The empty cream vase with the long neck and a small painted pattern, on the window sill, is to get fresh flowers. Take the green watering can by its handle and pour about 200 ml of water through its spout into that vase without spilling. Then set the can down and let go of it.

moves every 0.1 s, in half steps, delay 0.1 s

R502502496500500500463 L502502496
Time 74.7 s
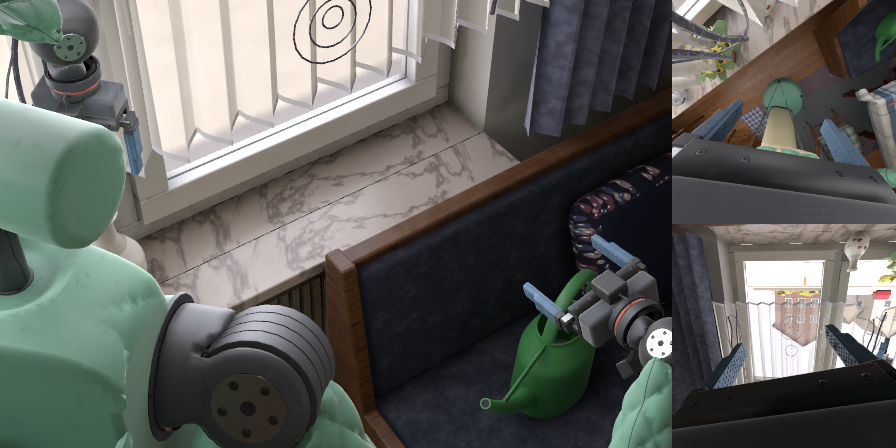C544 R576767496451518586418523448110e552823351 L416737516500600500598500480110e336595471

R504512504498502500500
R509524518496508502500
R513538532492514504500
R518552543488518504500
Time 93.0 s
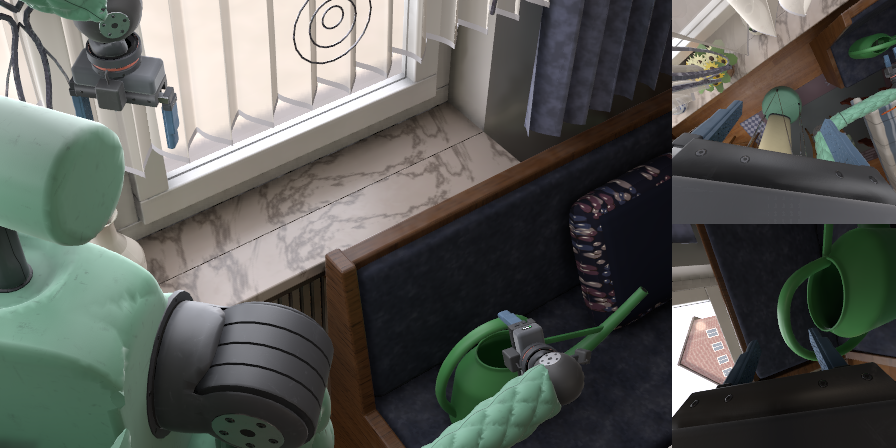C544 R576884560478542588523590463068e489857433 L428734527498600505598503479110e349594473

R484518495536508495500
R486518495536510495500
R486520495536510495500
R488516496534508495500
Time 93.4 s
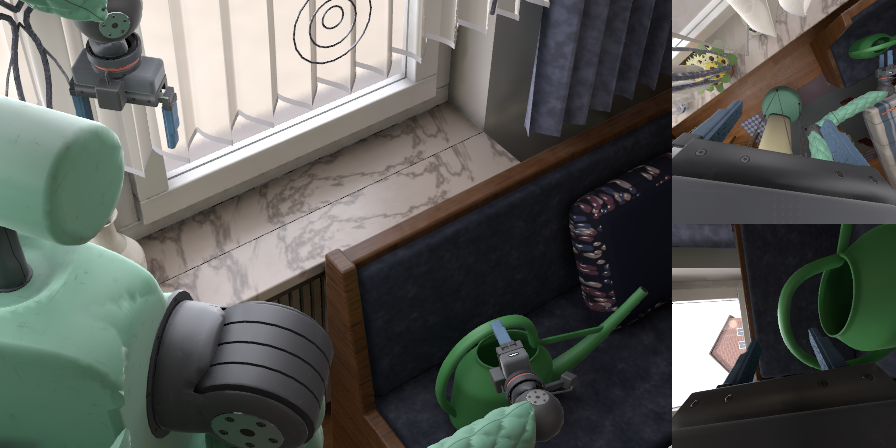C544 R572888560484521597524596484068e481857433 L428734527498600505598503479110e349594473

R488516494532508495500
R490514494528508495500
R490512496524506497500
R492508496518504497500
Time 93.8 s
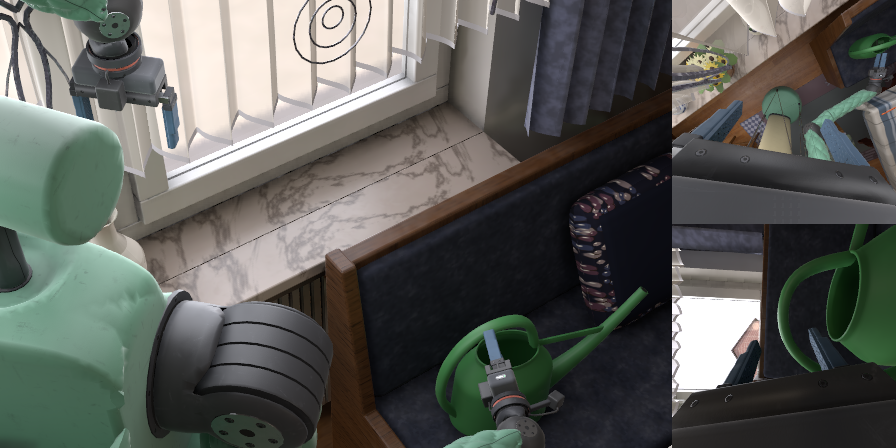C544 R570890559490499600528596503068e475856437 L428734527498600505598503479110e350594473

R494508496514504497500
R498504496508502500500
R500504498
hold
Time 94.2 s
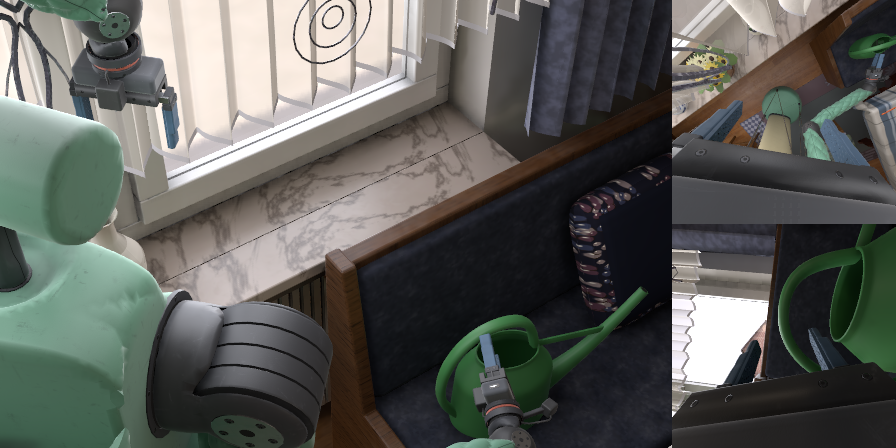C544 R569891559492491599529595511068e473855439 L428734527498600505598503479110e350594473

hold
R500500510502506500500
R499500526504512502494e491494522
R498498544504516502500e501496516
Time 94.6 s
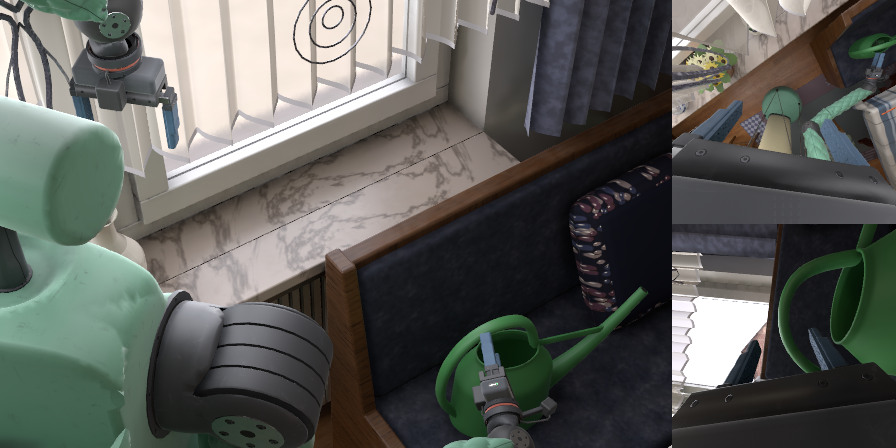C544 R568891562496489599529595511068e472855441 L428734527498600505598503479110e350594473

R500498554504516502488e511498514
R502496554e513496528
R504496546502504502494e513492538
R503496538
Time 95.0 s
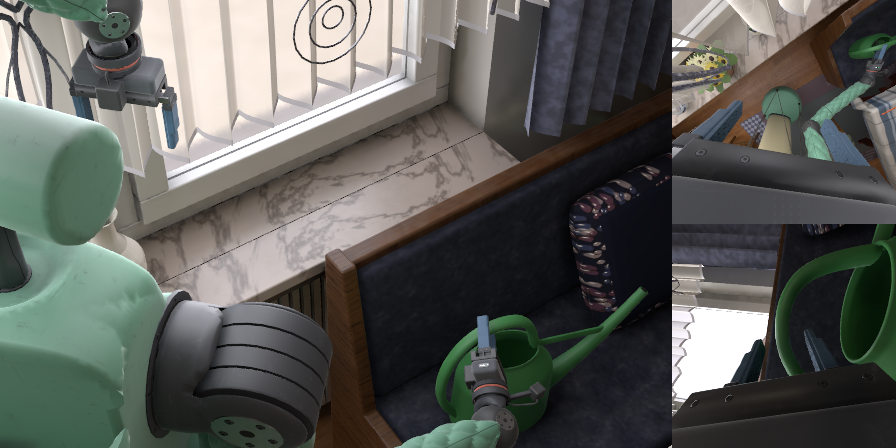C544 R568890573504487599529595511050e474855444 L428734527498600505598503479110e349594473

R501500524
R502498512
hold
hold
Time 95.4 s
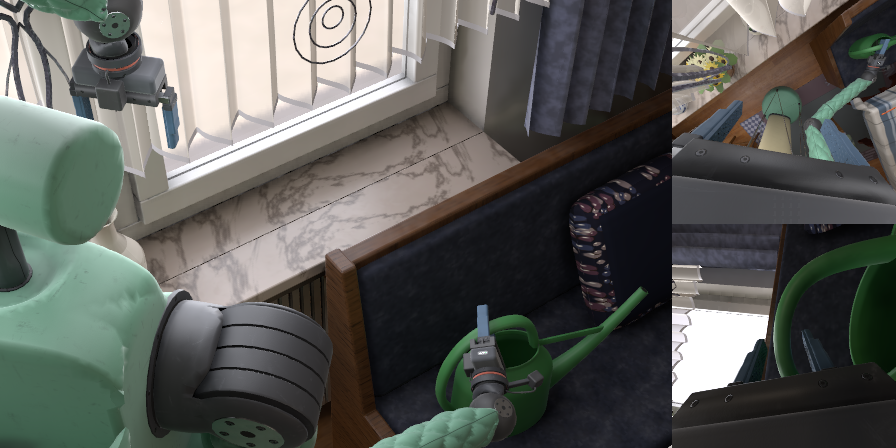C544 R569889577504487599529595511050e475854446 L428734527498600505598503479110e349594473

R500502498500500500460
R500502498500500500460
R502502498500500500460
R502502498500500500460
R502502498500500500473
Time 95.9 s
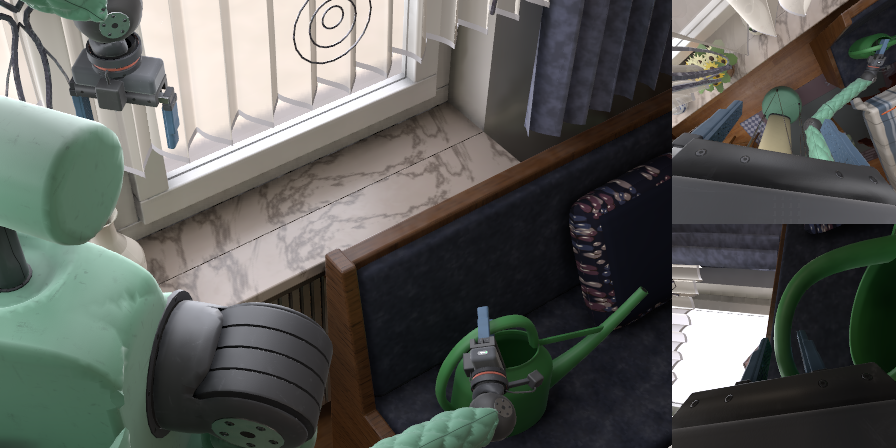C544 R568890577504487599529595511027e475854446 L428734527498600505598503479110e349594473

hold
hold
hold
R502490500
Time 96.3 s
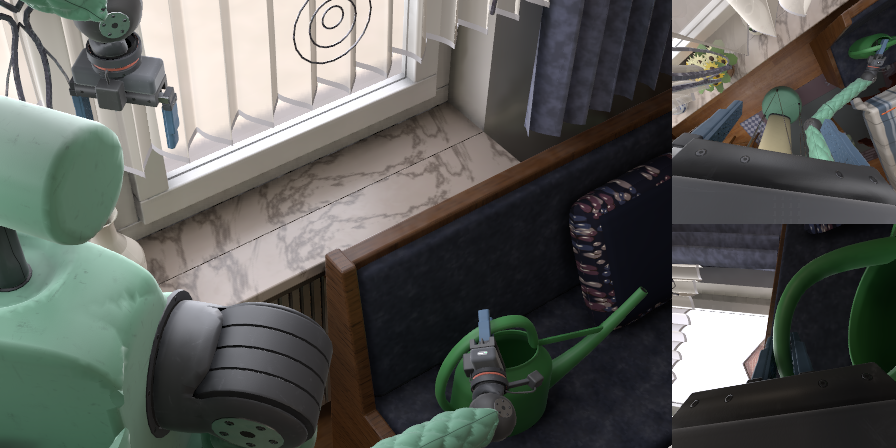C544 R568890577504487599529595511019e475854446 L428734527498600505598503479110e349594473

R502478500500500502500
R502462500500500502500
R504450500500502500500
R506440500500502498500
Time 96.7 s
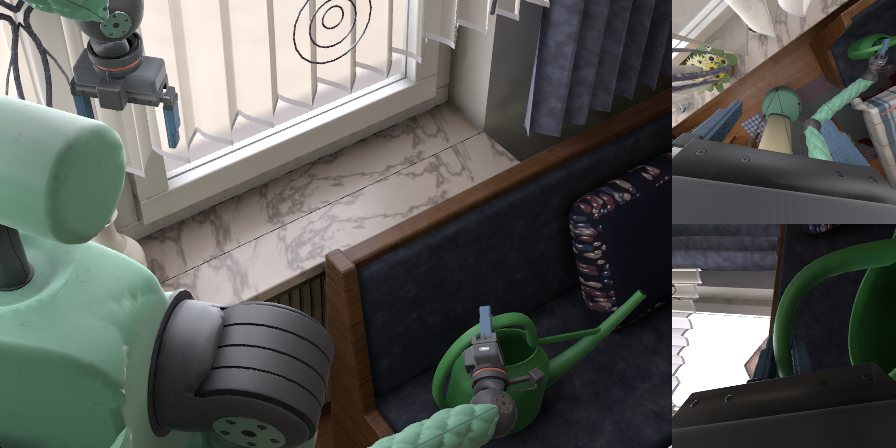C544 R569885577505489599525596509020e473854444 L428734527498600505598503479110e349594472

R508430500500500500500
R510430502502498502500
R510432504502500504500
R510444502500500502500
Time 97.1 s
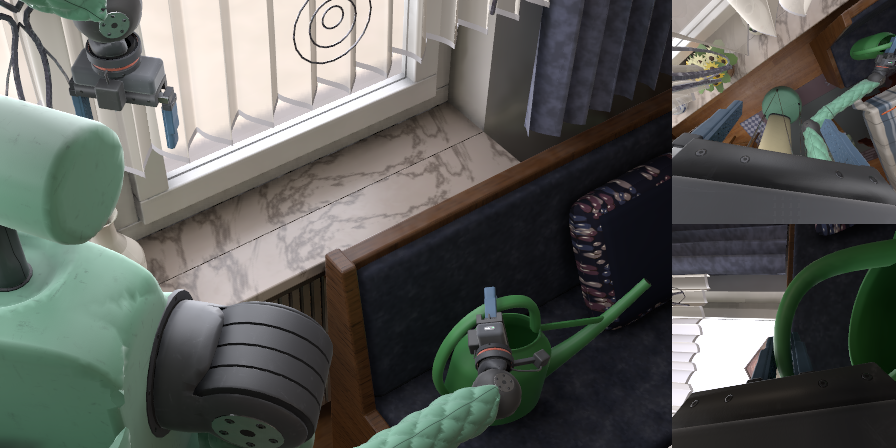C544 R570871577506491599521597508019e472855442 L428734527498600505598503479110e349594472

R508452502500500500500
R508462500
R504472498502500498500
R504486498
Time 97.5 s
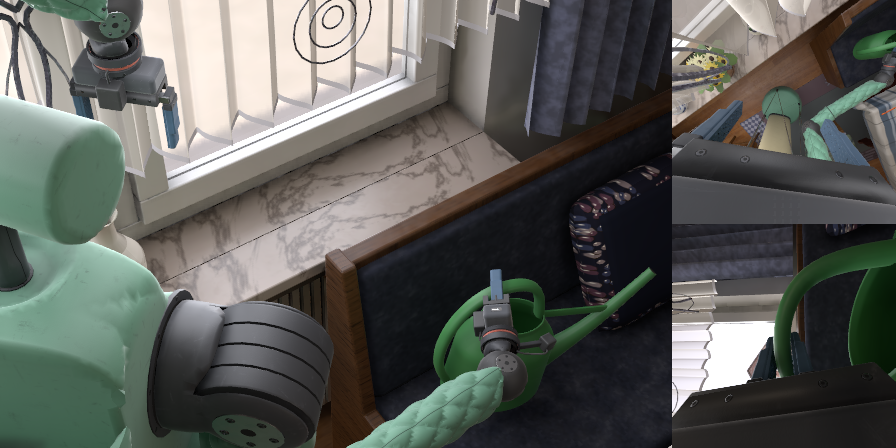C544 R572862578506492599519598506019e472855441 L428734527498600505598503479110e349594472

hold
hold
R500498498
hold
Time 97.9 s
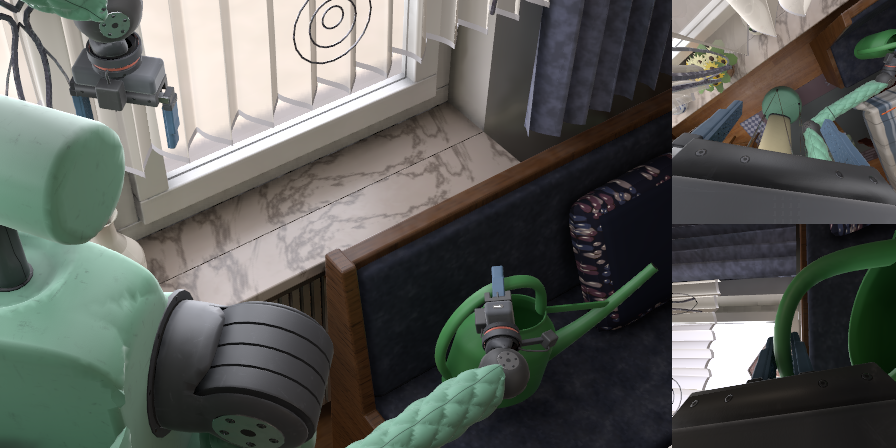C544 R572861578506492599519598507019e473855441 L428734527498600505598503479110e349594472

hold
hold
R502498498
hold
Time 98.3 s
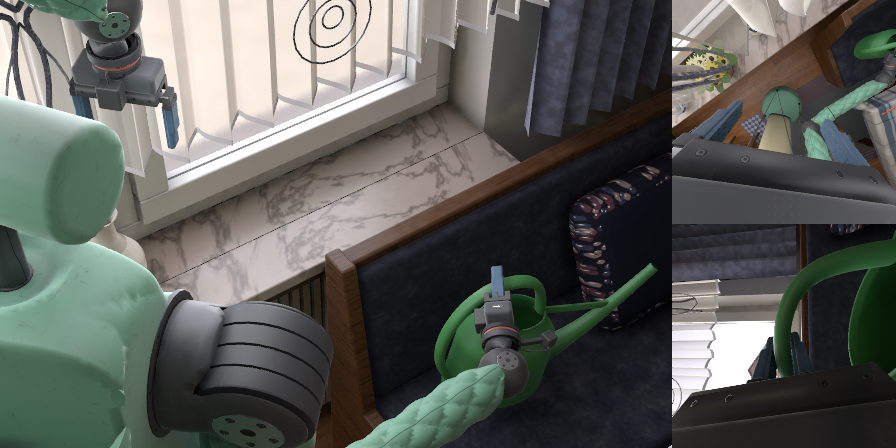C544 R572861578506492599519598507019e472855441 L428734527498600505598503479110e349594472

hold
hold
R498486496502498498500
R492474490500496498500
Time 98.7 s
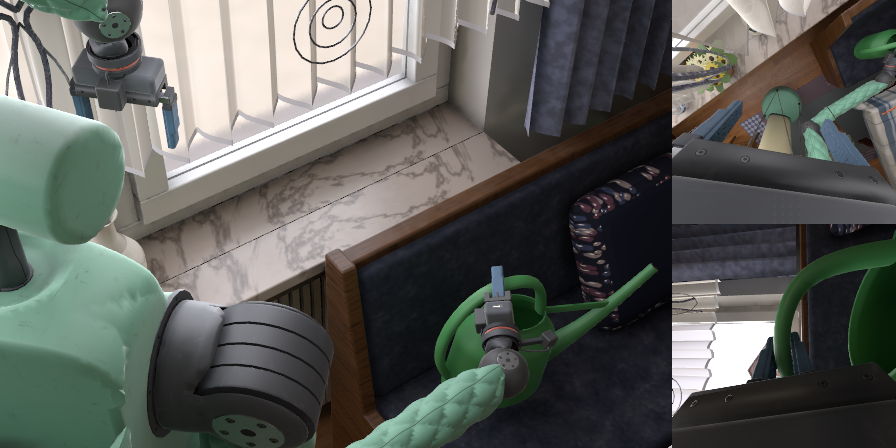C544 R572861578506491599519598507019e472855441 L428734527498600505598503479110e349594472

R485460487500494496500e498498502
R481450485500492496500e498500500
R477434481502490498500e502500496
R475426477502488500500e506502492
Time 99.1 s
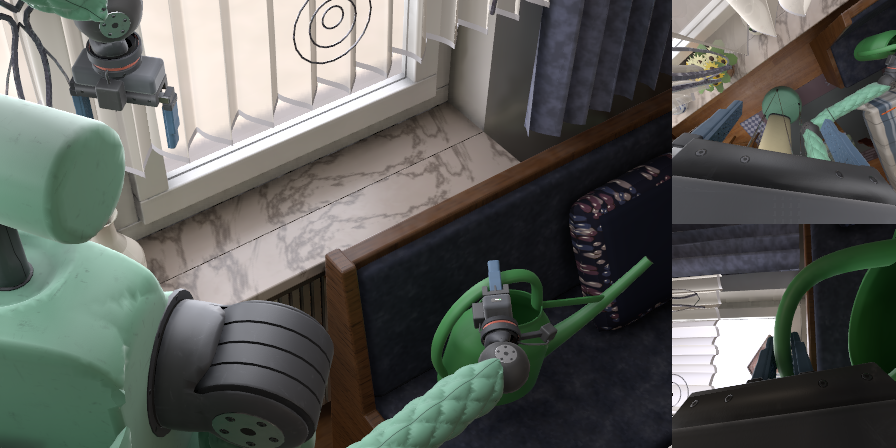C544 R568852575501494600517598506019e471856437 L428734527498600505598503479110e349594473

R471416475500486498500e508502492
R467406473500484498500
R467400469502484500500
R465400469502484500500
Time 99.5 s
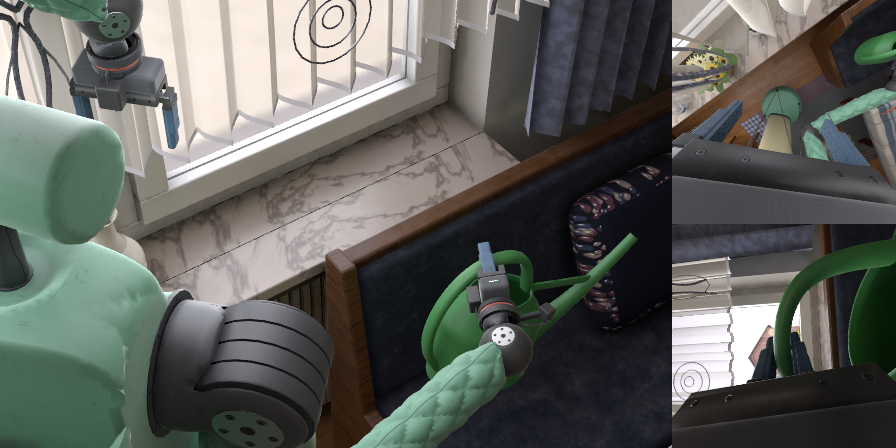C544 R561833570491496599514599506019e473857431 L428734527498600505598503479110e349594473

R463398469500482500500e518500503
R463398467500482500500e520500509
R459402468500482498500e524500509
R453402466502480498500e528500509
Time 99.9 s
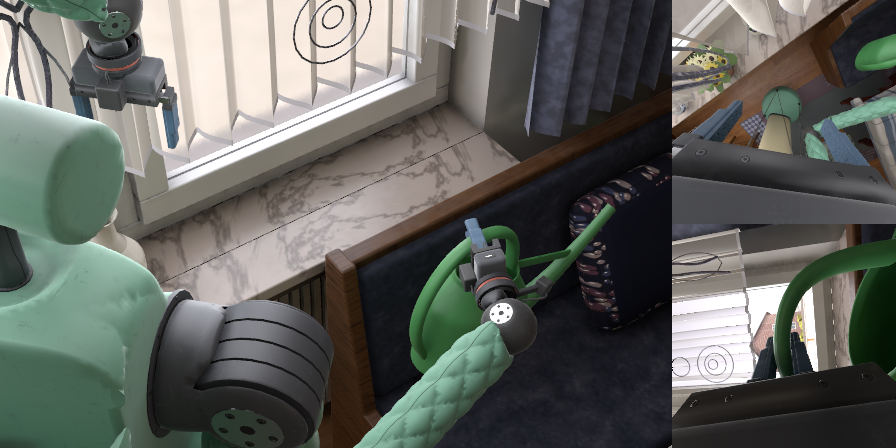C544 R553812563479497598510599505020e477858429 L428734527498600505598503479110e349594473

R445408462502476500500e530498509
R438416460500474500500e532498511
R432422460498472500500e530500513
R424426457498470500500
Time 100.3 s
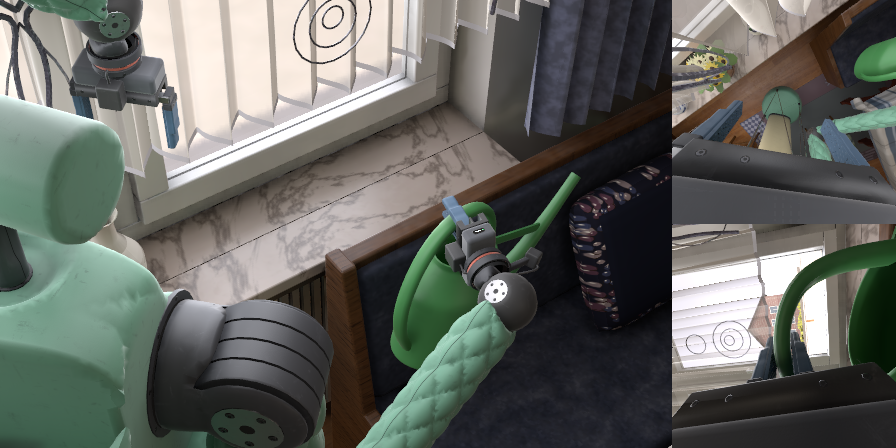C544 R540793556462499593507600504019e483858427 L428734527498600505598503479110e349594473

R416434455500468500500
R410444453500466498500
R408452453498464498500e519498515
R404458452496464500500e513498520
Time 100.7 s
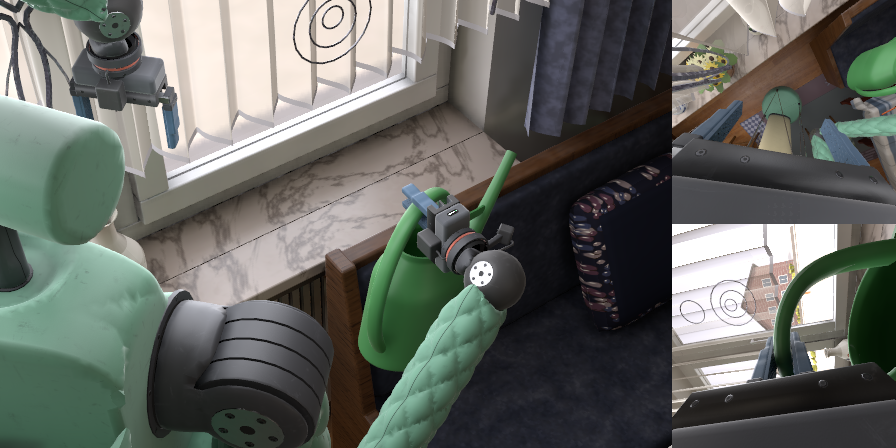C544 R523782548444501583505600502019e488858425 L428734527498600505598503479110e349594473

R402468454498464500500e509498516
R400476454500462500500e505498516
R398480452498460500500e501500518
R398486452496462498500e499500518
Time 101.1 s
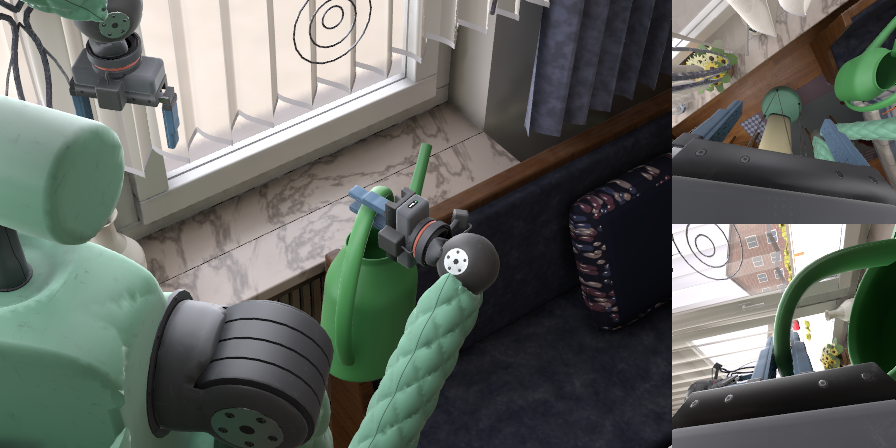C544 R499774537422503562503600499019e489858424 L428734527498600505598503479110e350594473

R400492454496462498500e495502518
R398494452498462498500
R398498454498462500500
R400498456498462500500e515500513
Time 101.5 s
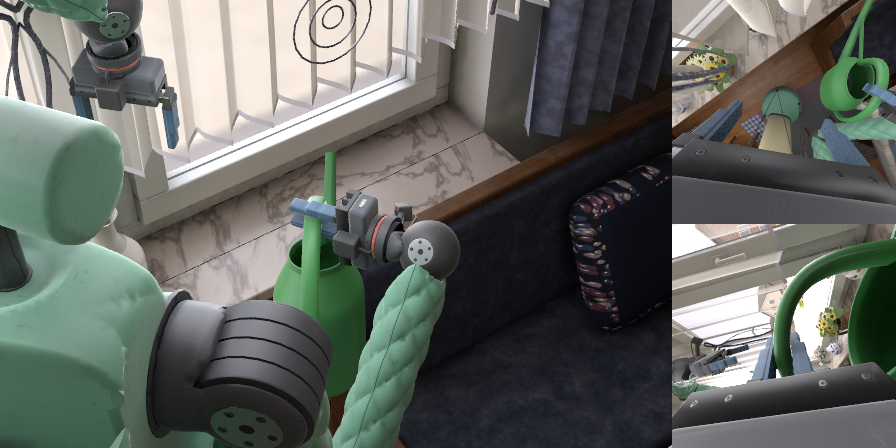C544 R476772527408506538505600496019e487858423 L428734527498600505598503479110e350594473

R404498458496462498500e535498515
R406498457496464498500e521498525
R410498461496466500500
R415498467496468500500
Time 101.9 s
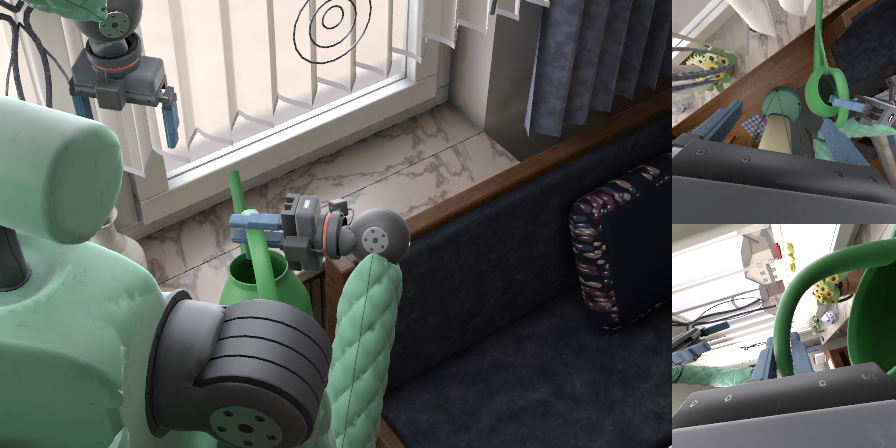C544 R457772520401506515505600494019e491858422 L428734527498600505598503479110e350594473

R421498473496472498500e524494541
R427498479496474498500e534494547
R437500484494478496500
R446500494494482496500
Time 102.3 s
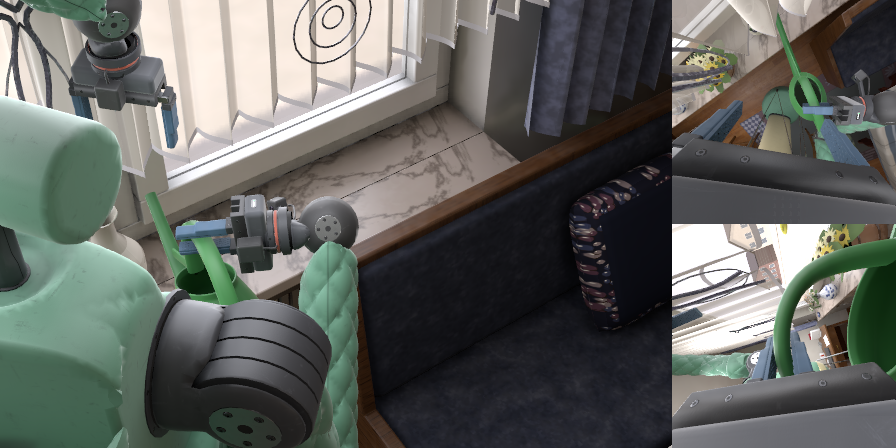C544 R438772514400506492507599492019e494857425 L428734527498600505598503479110e350594473

R454500510494488496500
R467500523496494496500
R477500527496498496500
R485500525494500496500e480492551
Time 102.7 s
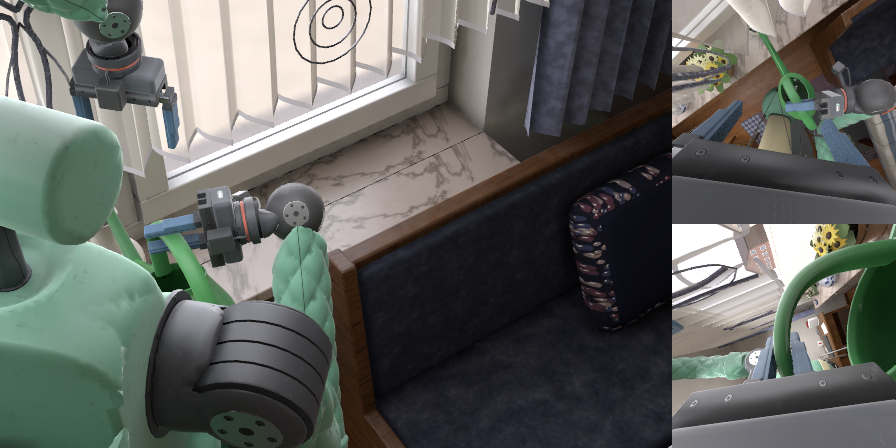C544 R428772516402508483510599489019e493856433 L428734527498600505598503479110e350594473

R491500516e480494541
R492498510496500498500e487496538
R498498504e493496532
R502498500e495496530
